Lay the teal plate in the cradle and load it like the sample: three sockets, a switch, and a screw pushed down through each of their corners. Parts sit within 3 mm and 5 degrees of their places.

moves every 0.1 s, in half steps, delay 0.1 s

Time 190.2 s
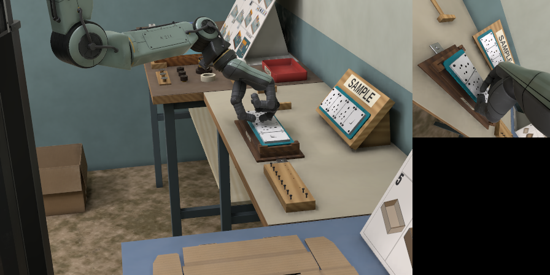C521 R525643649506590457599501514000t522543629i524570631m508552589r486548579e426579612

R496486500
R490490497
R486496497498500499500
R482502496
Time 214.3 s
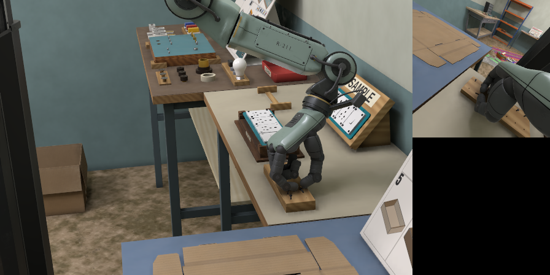C521 R539650563508597477406500467000t522543628i524569631m508552590r486549580e489552599

R501502498
hold
hold
Rt500503500i501496500
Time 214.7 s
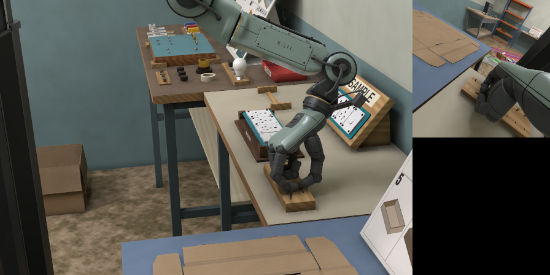C521 R540650563508597477406500467000t522543628i524569631m508552590r486549580e490552599

Rt500505500i501495500
Ri501495499
Rt500504500i501496499
Rt500499500i500499499
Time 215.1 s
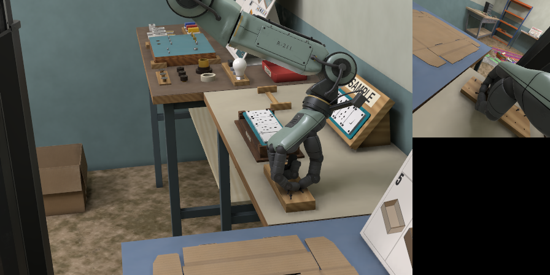C521 R539650563508597477406500467000t522547629i525566631m508552590r486549580e490552599

R501504498t500501499i500497499m500500497r500500498
Rm500500496r500500496
Rm500500496
Rt500502499m500500496r500500497
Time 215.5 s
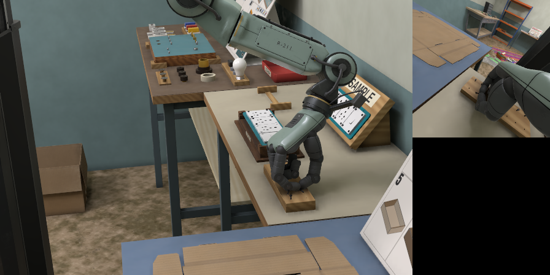C521 R539650563508597477406500467000t522546629i525565631m508552587r486549578e490552599

Rr500501497
R501498498
R501492498
R501488498
